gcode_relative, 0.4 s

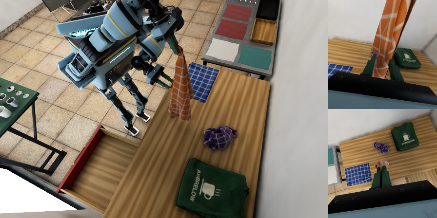R 572 6 1399, 50 6 -87, 18 -98 4, 2. L 521 17 1138, 94 13 -31, 14 -99 0, 37. Base. Camera 885 -434 1852, -35 37 -86, 78 62 -5

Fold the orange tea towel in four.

T1 G91 G1 X0.0 Y0.0 Z0.0 A0.0 B0.0 C0.0 S0.0
T2 G91 G1 X4.2 Y1.0 Z-0.9
